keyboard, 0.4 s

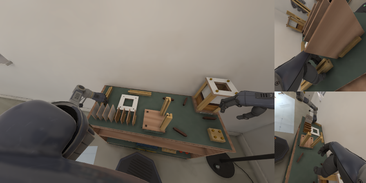R 411 365 186, 0 100 0, -79 0 61, 44, tips 15 17 124, 24 76 125, 6 76 125, -10 40 66, -21 39 59. L -311 715 481, 6 94 34, -98 -1 18, 26, tips 15 -25 124, 24 -66 125, 6 -66 125, -10 -40 65, -21 -40 59. Base. Camera 752, 0 76 65, 100 0 0

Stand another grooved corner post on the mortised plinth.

L> d1 r11 x17 thumb 1 -13 -4 index -1 6 -2 middle 0 6 -2 ring 0 0 -3 little 1 -1 -3
